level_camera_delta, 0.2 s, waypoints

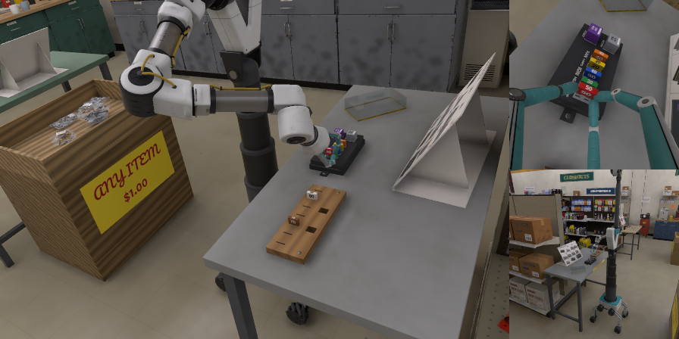R 136 684 1060, 38 70 61, 83 4 -56, 18, tips 0 -32 199, 3 4 200, -8 4 200. Base. Camera 1636, -8 55 83, 99 15 0

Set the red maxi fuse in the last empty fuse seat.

R500506498498500501485t500518496i494481494m502500499 B500500500
